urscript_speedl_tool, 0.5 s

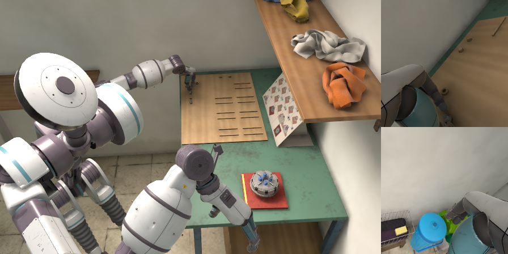R 84 893 507, 0 100 0, 75 0 -66, 119, tips 21 -14 152, 30 130 154, 6 130 155. L -56 1314 1729, 0 100 -1, -46 -1 -89, 10, tips 21 -37 153, 23 -80 155, 9 -54 93. Base. Camera 1351, -3 69 72, 100 4 0

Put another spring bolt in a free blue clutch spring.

speedl(in_tool([0.000, 0.000, 0.000, 0.00, 0.00, 0.00]), a=5) # right
rq_move(0) # right
set_thumb([0.000, 0.000, 0.000]) # right
set_index([0.000, 0.000, 0.000]) # right
set_middle([0.000, 0.000, 0.000]) # right
speedl(in_tool([0.000, 0.000, 0.000, 0.00, 0.00, 0.00]), a=5) # left
rq_move(255) # left
set_thumb([0.000, -0.016, 0.000]) # left
set_index([0.004, 0.014, 0.000]) # left
set_middle([0.000, 0.000, 0.000]) # left
set_base([0.000, 0.000, 0.000])
